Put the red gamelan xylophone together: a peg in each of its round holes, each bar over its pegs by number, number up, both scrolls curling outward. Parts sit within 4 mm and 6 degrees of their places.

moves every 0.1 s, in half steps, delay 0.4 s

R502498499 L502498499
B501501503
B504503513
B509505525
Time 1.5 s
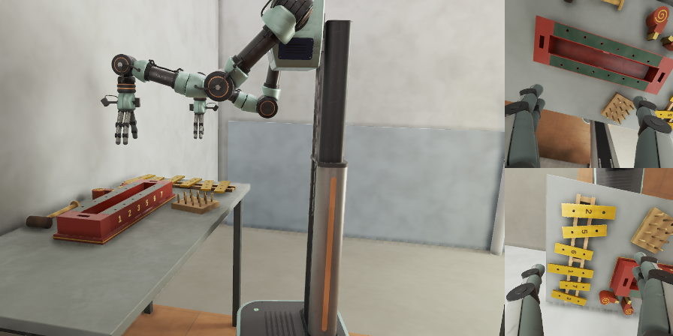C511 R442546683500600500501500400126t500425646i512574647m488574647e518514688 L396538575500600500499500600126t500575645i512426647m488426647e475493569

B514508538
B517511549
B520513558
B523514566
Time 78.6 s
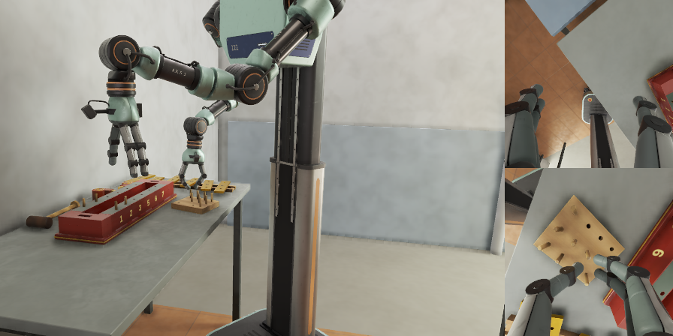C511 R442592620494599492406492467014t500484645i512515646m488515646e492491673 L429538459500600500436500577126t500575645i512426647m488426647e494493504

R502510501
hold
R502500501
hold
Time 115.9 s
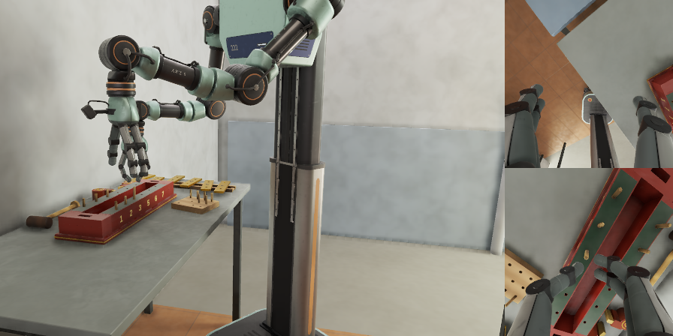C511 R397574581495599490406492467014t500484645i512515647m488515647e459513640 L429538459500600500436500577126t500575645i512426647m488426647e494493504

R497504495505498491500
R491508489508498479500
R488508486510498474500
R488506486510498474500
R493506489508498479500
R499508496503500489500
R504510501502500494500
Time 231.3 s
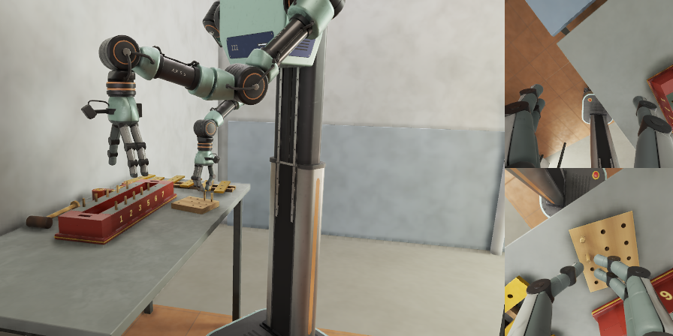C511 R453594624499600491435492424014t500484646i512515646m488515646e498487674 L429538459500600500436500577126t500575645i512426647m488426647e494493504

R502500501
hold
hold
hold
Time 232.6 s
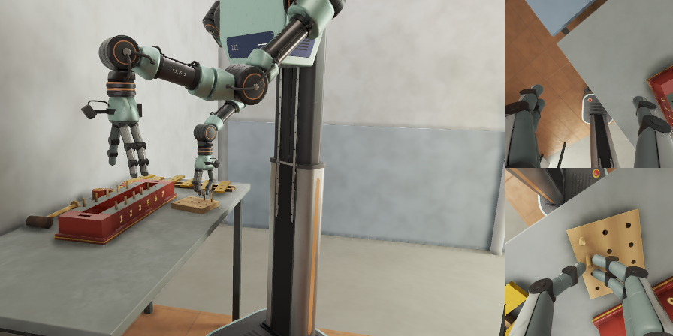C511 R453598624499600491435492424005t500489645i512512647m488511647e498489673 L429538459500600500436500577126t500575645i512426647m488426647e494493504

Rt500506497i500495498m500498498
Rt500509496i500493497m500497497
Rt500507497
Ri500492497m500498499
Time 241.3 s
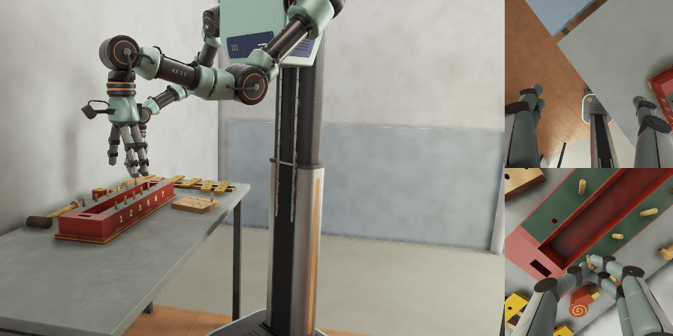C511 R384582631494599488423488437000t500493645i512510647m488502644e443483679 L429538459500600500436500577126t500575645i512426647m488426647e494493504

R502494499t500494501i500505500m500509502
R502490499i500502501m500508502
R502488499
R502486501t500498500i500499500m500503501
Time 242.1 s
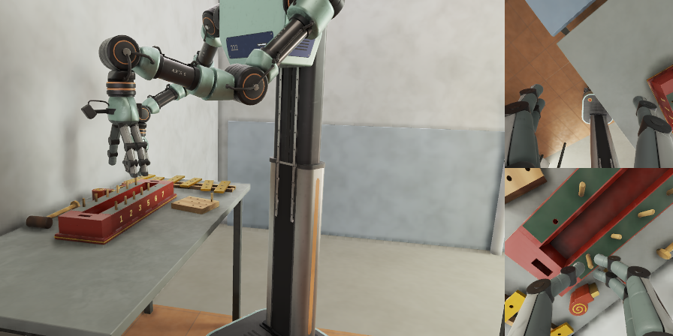C511 R384580631494599488423488437013t500485645i512516647m488514646e442481680 L429538459500600500436500577126t500575645i512426647m488426647e494493504

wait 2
R502482501506500495500
R501470498512500489500
R494474492515498484500
R491484489516498480500
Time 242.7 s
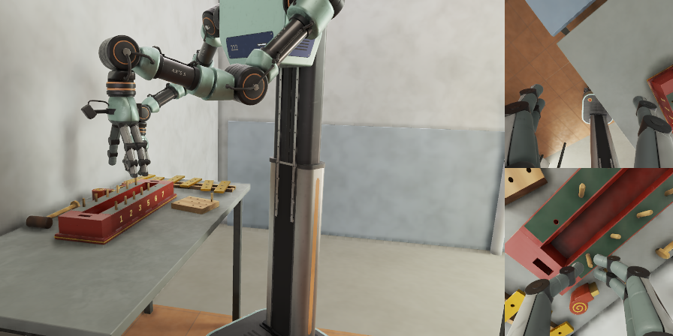C511 R385580631494599488423488437014t500484645i512515646m488514646e442481680 L429538459500600500436500577126t500575645i512426647m488426647e494493504

R490492484516500480500
R491498483515500484500
R494502486510498488500
R497504491507498492500
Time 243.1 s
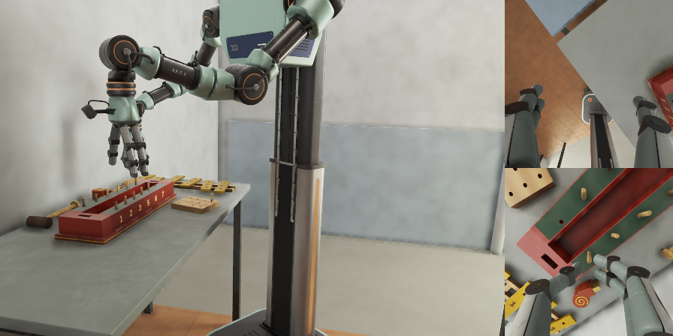C511 R383576630505600498423503436014t500484645i512515646m488514646e439485675 L429538460500600500436500577126t500575645i512426647m488426647e494493504

R499506496
R502506499
R504508501
R502508501
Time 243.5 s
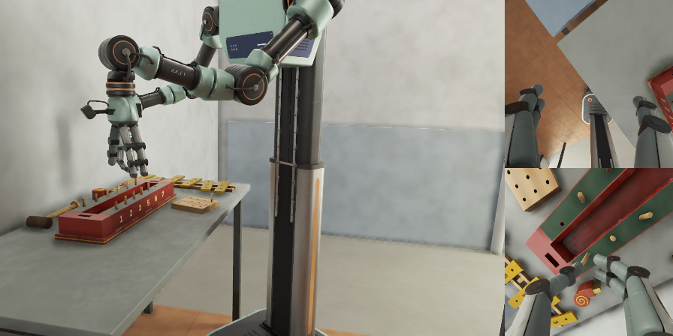C511 R381576627516599506425516436014t500484645i512515646m488514646e437494665 L429538459500600500436500577126t500575645i512426647m488426647e494493504

R502504499
hold
hold
hold
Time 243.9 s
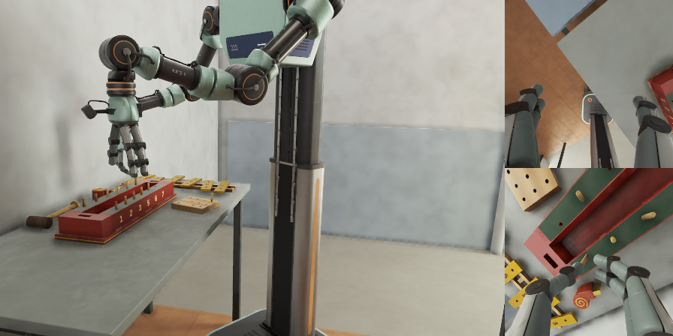C511 R381578627516599507425516436014t500484645i512515646m488514646e437495663 L429538460500600500436500577126t500575645i512426647m488426647e494493504

R502504501t500500501
R501510502
R503516503t500500501
R506522502
hold
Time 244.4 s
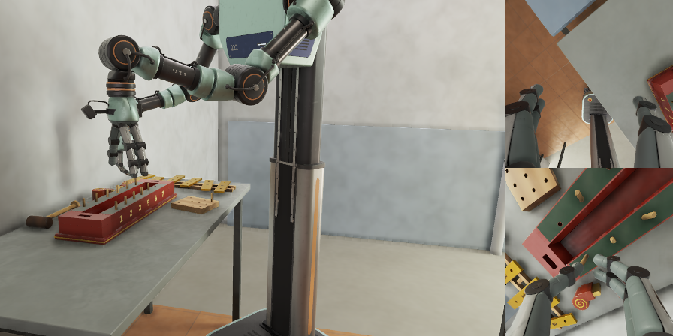C511 R381579627516599507425516436014t500484645i512515646m488514646e437495662 L429538459500600500436500577126t500575645i512426647m488426647e494493504

R503516503t500498502
hold
Rt500497502
R503516503498502501500t500496503
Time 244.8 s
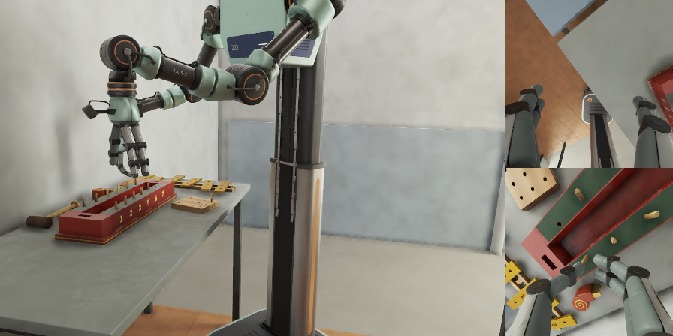C511 R382580627516599507425517436012t500486644i512515646m488514646e437496661 L430538459500600500436500577126t500575645i512426647m488426647e494493504

R503522505
R505526506t500495503
R507528506t500494504
R507526506t500492504
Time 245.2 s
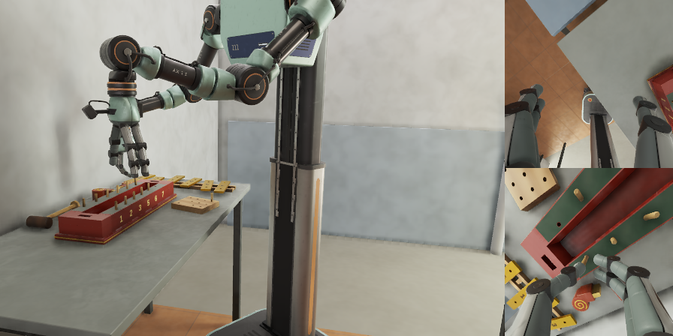C511 R382580627516598507425517436011t500486644i512515646m488514646e437496661 L430538459500600500436500577126t500575645i512426647m488426647e494493504

Rt500490505
Rt500489505
Rt500488506
R508526509t500488506
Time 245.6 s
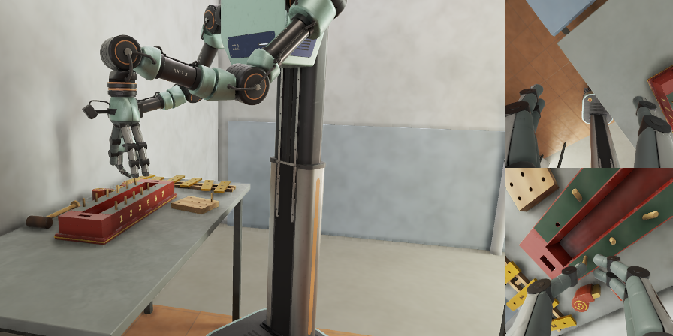C511 R381580627515599507425516436009t500489643i512515646m488514646e437497661 L430538459500600500436500577126t500575645i512426647m488426647e494493504

R511528512t500487506
Rt500487506
hold
hold
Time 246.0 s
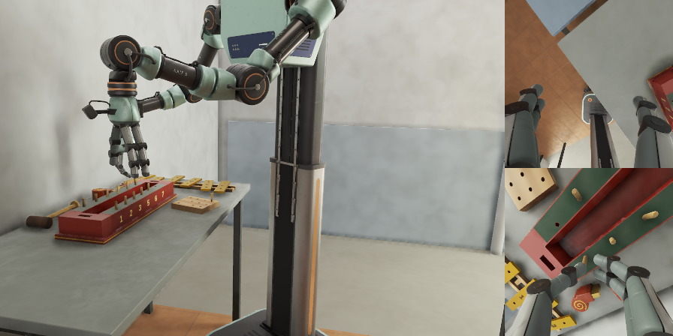C511 R381580627515599507425516436010t500487644i512515646m488514646e437497661 L430538459500600500436500577126t500575645i512426647m488426647e494493504

hold
R503528503t500494503
R501532502
R503532503t500496502
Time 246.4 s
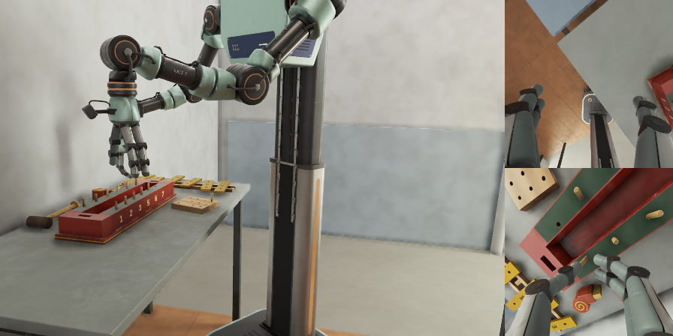C511 R382581627516599507425516436016t500481646i512515646m488514646e437497661 L430538459500600500436500577126t500575645i512426647m488426647e494493504

Rt500497502
Rt500499502
Rt500500502
Rt500501502
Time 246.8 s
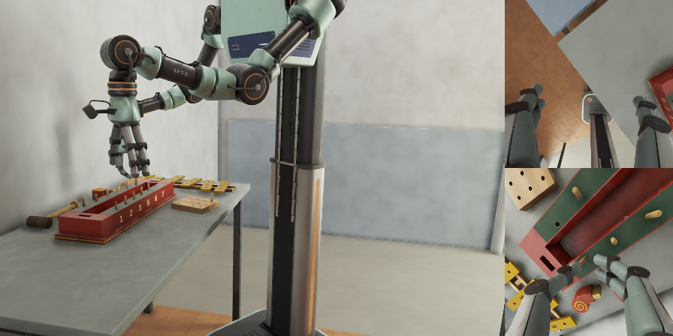C511 R381581627516598507425517436018t500479647i512515646m488514646e437497659 L430538459500600500436500577126t500575645i512426647m488426647e494493504

R505534506t500502501
R503536505
Rt500502501
Rt500502502
Rt500502502
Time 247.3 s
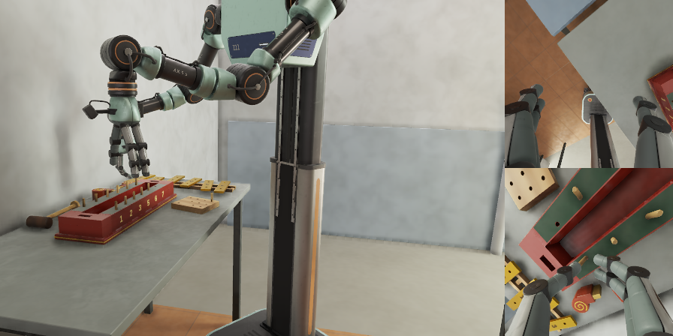C511 R381581627516598508425518437017t500480646i512515646m488514646e437498659 L430538459500600500436500577126t500575645i512426647m488426647e494493504

Rt500501502
hold
hold
R503526503
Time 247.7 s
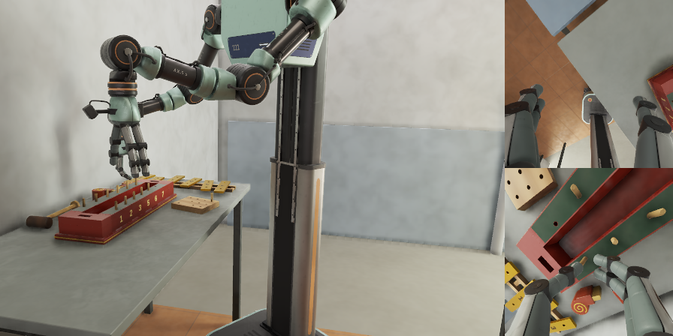C511 R381583627516598507425517437013t500484645i512515646m488514646e437498658 L430538459500600500436500577126t500575645i512426647m488426647e494493504

R504530501
R504534501
R505536504t500497503
R505536504
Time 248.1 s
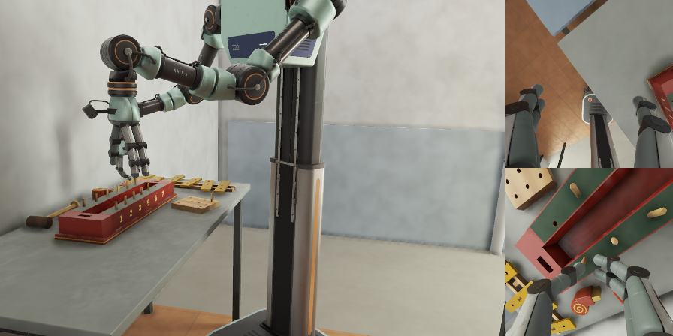C511 R381583627516598507425517436011t500486645i512515646m488514646e437498659 L430538459500600500436500577126t500575645i512426647m488426647e494493504

hold
Rt500496503
hold
R503526503t500496503
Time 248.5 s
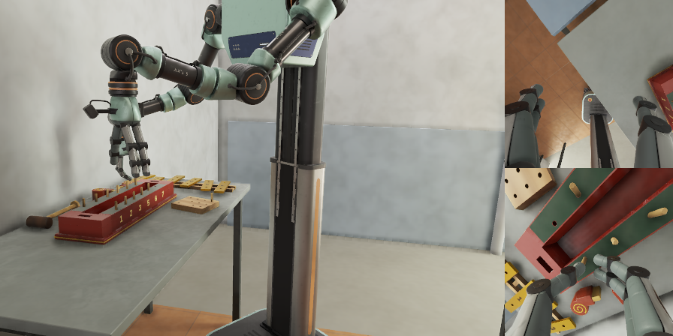C511 R381584627516598507425517436011t500486645i512515646m488514646e437499658 L430538459500600500436499577126t500575645i512426647m488426647e494493504

R504518501
R504506499t500496503
R502496499498500499500
R502486501
R506472502499500502500
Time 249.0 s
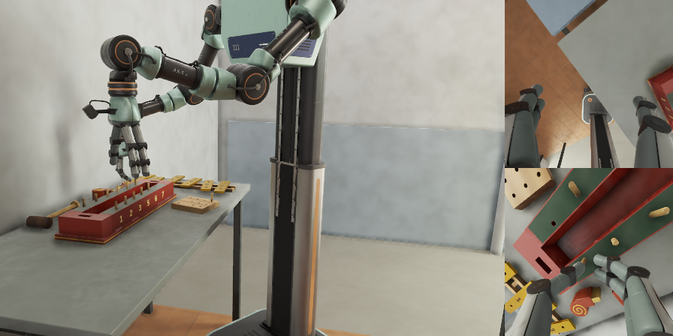C511 R381584627516598507425517436012t500485645i512515646m488514646e437499658 L430538459500600500436500577126t500575645i512426647m488426647e494493504

R515462500499498504500t500501499
R540464497496496505500t500502498
R572476496494494505500
R593488494493492504500
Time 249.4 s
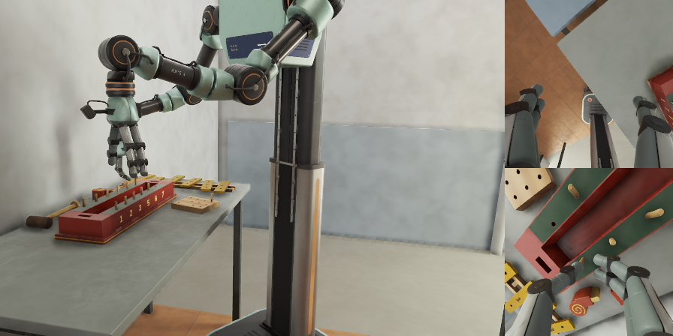C511 R381582627517598507425517436016t500482648i512515646m488514646e437497661 L429538459500600500436500577126t500575645i512426647m488426647e494493504

R604496494492490506500
R609498493494490507500
R609498493493492504500
R609498493493492504500
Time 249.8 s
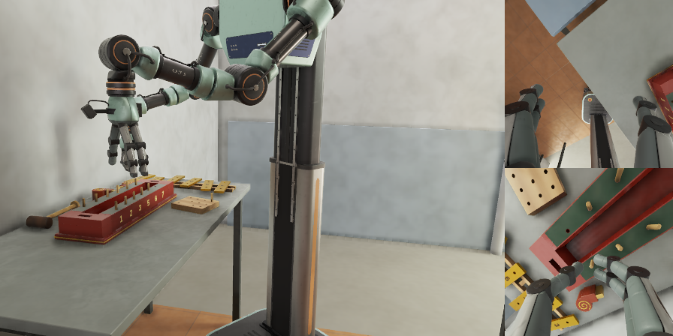C511 R391576626513599505427513433014t500484646i512515646m488514646e443490673 L429538460500600500436500577126t500575645i512426647m488426647e494493504

R607500492492490506500
R611500493492490506500
R611500493494492505500
R611502493494490507500
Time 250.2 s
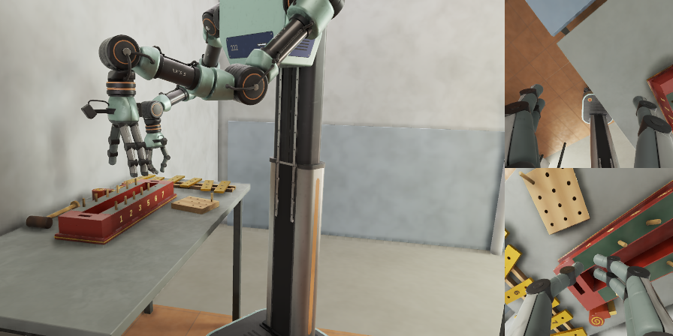C511 R414576624508600500431506428014t500484646i512515646m488514646e454483683 L429538459500600500436500577126t500575645i512426647m488426647e494493504

R609506493492490506500
R600514494492490506500
R587522495494492507500
R568540495497494503500
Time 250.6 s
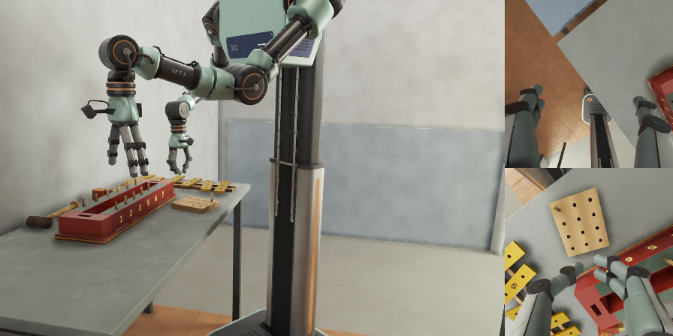C511 R437576623504600496436499423014t500484646i512515646m488514646e476481685 L429538460500600500436500577126t500575645i512426647m488426647e494493504

R547552497
R524550497
R508540500
R501522502
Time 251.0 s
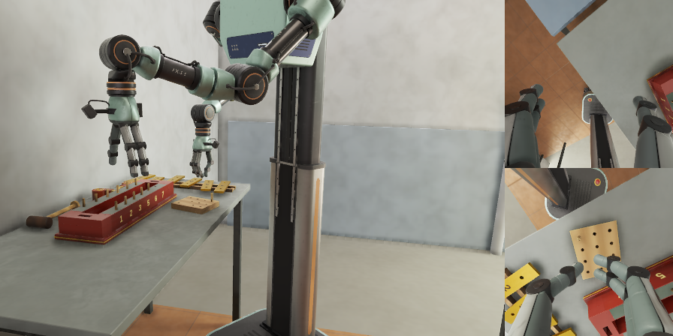C511 R456580621500600491441492419014t500484646i512515646m488514646e502481677 L430538459500600500436500577126t500575645i512426647m488426647e494493504

R501508502
hold
hold
hold
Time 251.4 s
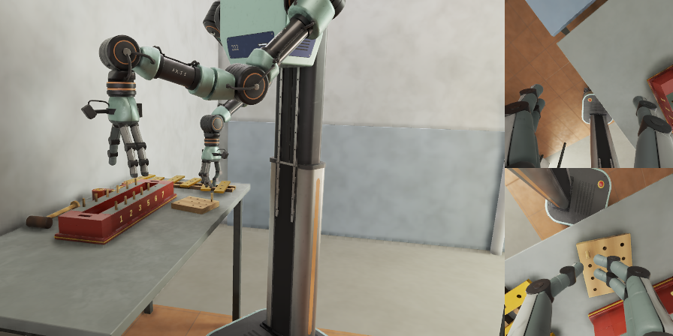C511 R461590621500600491442492419014t500484646i512515646m488514646e506485671 L429538459500600500436500577126t500575645i512426647m488426647e494493504

hold
R500510500
R501520498
R501524498
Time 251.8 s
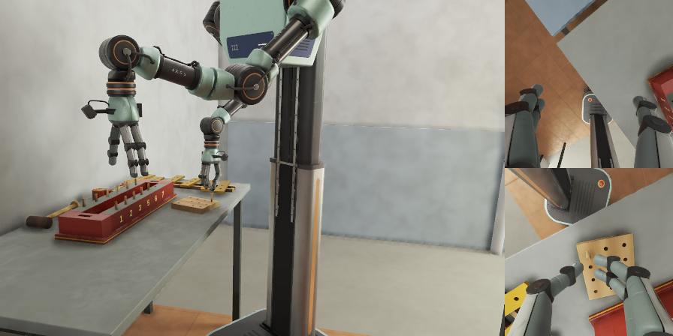C511 R461590621500600491442492419014t500484646i512515646m488514646e506485671 L430538459500600500436500577126t500575645i512426647m488426647e494493504

R502522499
R502520501
R502516501
R502510501
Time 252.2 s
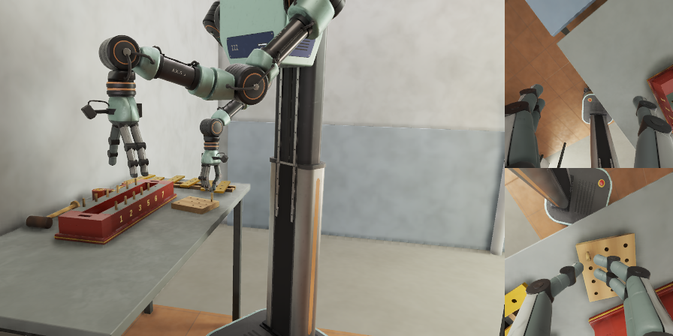C511 R461593620500600491442492419014t500484646i512515646m488514646e506487669 L429538459500600500436500577126t500575645i512426647m488426647e494493504

R502504501
hold
hold
hold
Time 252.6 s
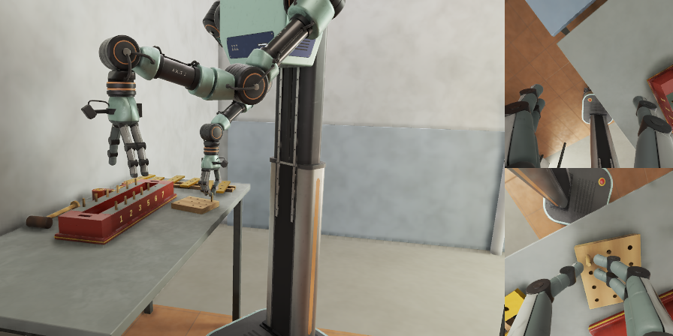C511 R461597620500600491442492419014t500484646i512515646m488514646e506489668 L429538459500600500436500577126t500575645i512426647m488426647e494493504

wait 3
Rt500506499i500495500m500496500
hold
Rt500505500m500495500
Rt500504500i500495500m500495500
Rt500504500i500495500m500495500
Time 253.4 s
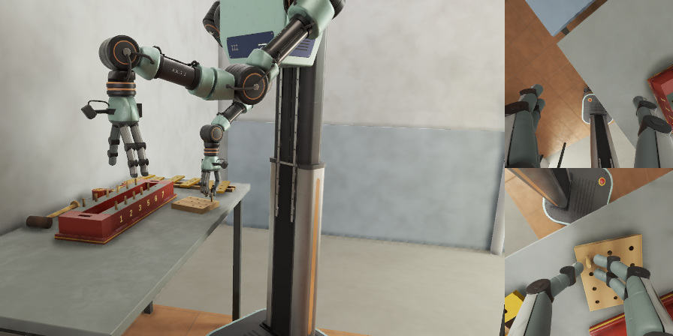C511 R461598620500600491442492419012t500485646i512514646m488514646e506489667 L429538459500600500436500577126t500575645i512426647m488426647e494493504

Rt500499500i500499500m500495500
Rt500502499i500498499m500499500
Rt500505498i500496498m500498499
Rt500509496i500494497m500497497
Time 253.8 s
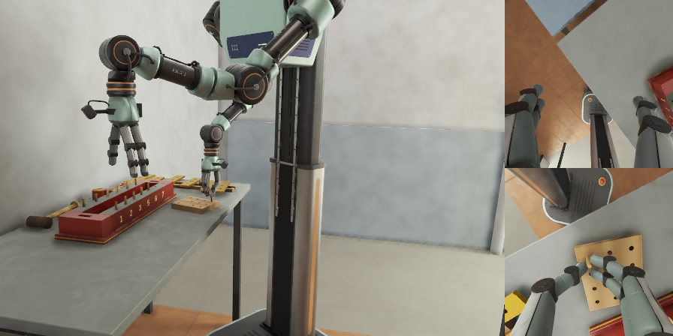C511 R461598620500600491442492419001t500490646i512509647m488508647e506489667 L429538459500600500436500577126t500575645i512426647m488426647e494493504

R500500500i500493497m500497498
Rt500507497i500492497m500497499
Rt500506498
hold
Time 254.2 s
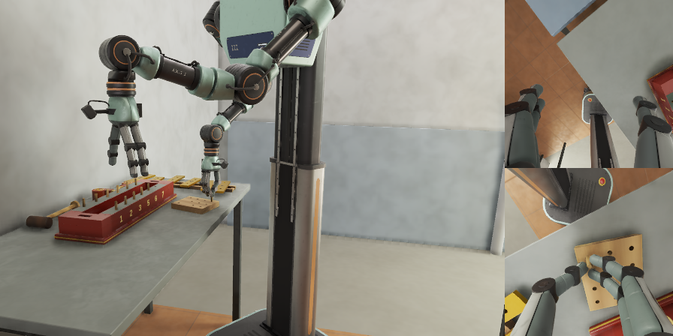C511 R461598620500600491442492419000t500492645i512509647m488505645e506489667 L429538459500600500436500577126t500575645i512426647m488426647e494493504

hold
hold
Rt500510495i500488495m500495498
R502496501t500514493i500485493m500492496
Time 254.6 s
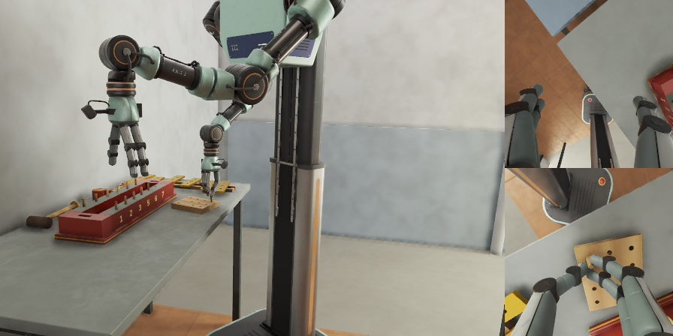C511 R460598620500600491442492419000t500493645i512510647m488503645e506489667 L429538459500600500436500577126t500575645i512426647m488426647e494493504

R502480501
R502462501t500514493i500484493
R502444501
R499430502
R486416504
R470414503
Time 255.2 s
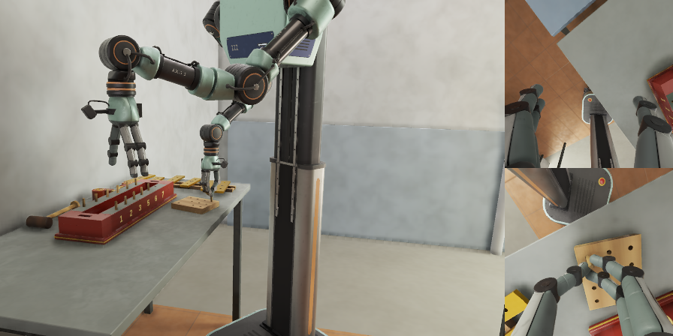C511 R460595620500600491442492419000t500494644i512509647m488501644e506487669 L429538459500600500436500577126t500575645i512426647m488426647e494493504

R446430505
R425452507
R407468510
R403482511
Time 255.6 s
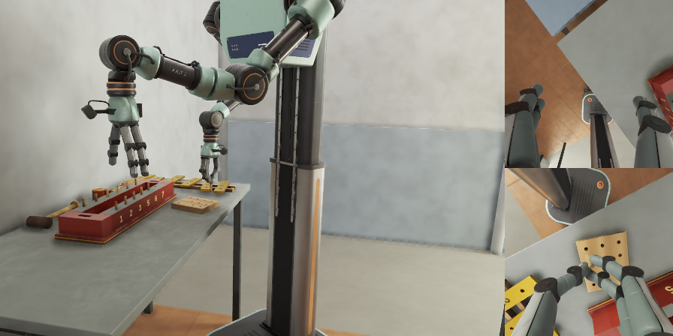C511 R458579621500600491442492419000t500494644i512509647m488501644e500479680 L430538459500600500436500577126t500575645i512426647m488426647e494493504

R398490511
R392494512
R392498512
R395502510499500502500
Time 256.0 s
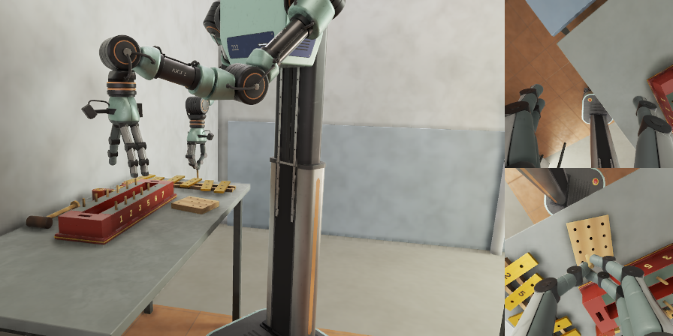C511 R442570623500600491442492419000t500494644i512509647m488501644e466471691 L429538459500600500436500577126t500575645i512426647m488426647e494493504

R403510511
R424522509
R452528507
R480528503
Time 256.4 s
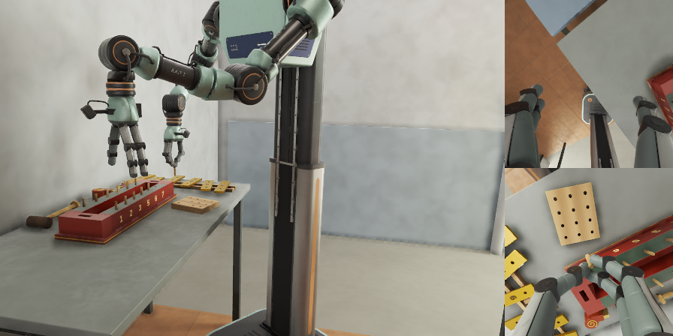C511 R418570625500600491442493419000t500494644i512509647m488501644e441464689 L429538459500600500436500577126t500575645i512426647m488426647e494493504

R498522501
R502516501
R499510502
R499508502
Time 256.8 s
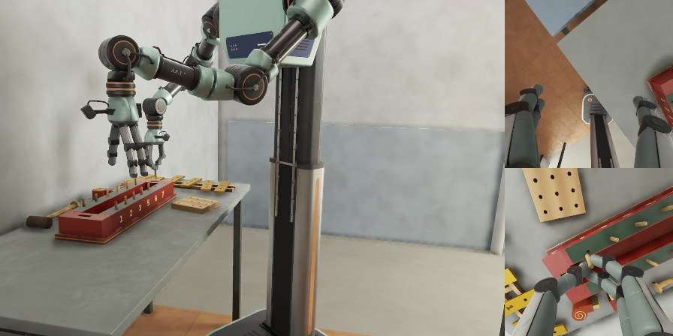C511 R403575627500600490442492419000t500494644i512509647m488501644e445474685 L429538460500600500436500577126t500575645i512426647m488426647e494493504

R500504500
R502502501
Rt500513494i500483492
hold
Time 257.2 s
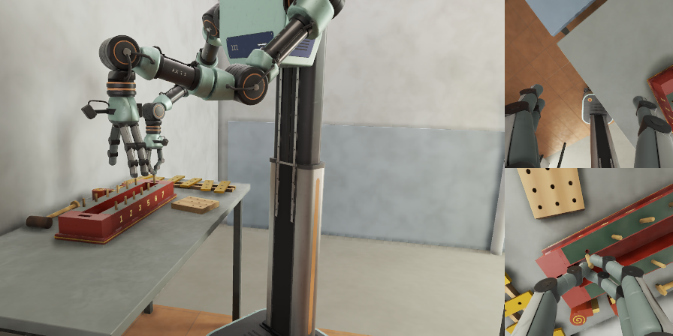C511 R403578627500600490442492419000t500494644i512509647m488501644e447478684 L429538459500600500436500577126t500575645i512426647m488426647e494493504

hold
hold
hold
hold
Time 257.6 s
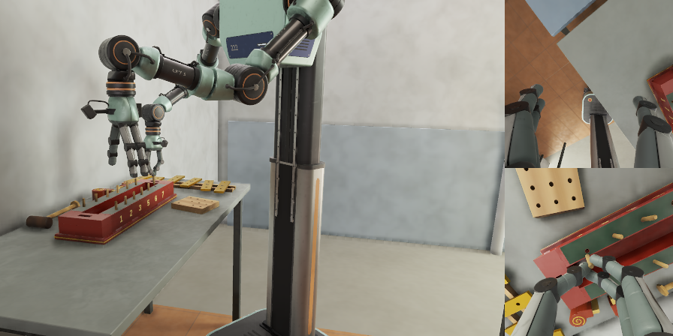C511 R403579627500600490442492419000t500494644i512509647m488501644e448479684 L429538459500600500436500577126t500575645i512426647m488426647e494493504

hold
R506502500498500501500
R511506499494500505500
R511506497493500504500
R509504498495500503500
R504506499
R502506499
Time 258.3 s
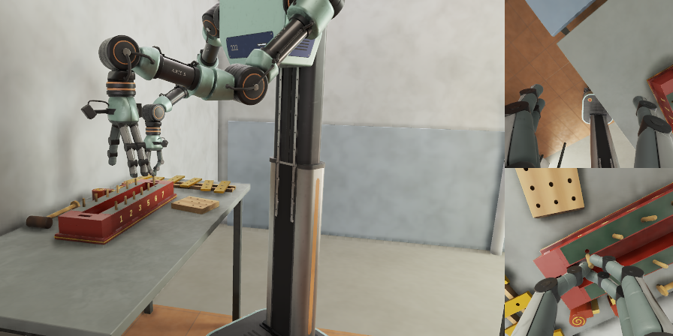C511 R403580627499599489442491419000t500494645i512509647m488501644e449479684 L429538459500600500436500577126t500575645i512426647m488426647e494493504

R502506499
R504506501
R503506503
hold
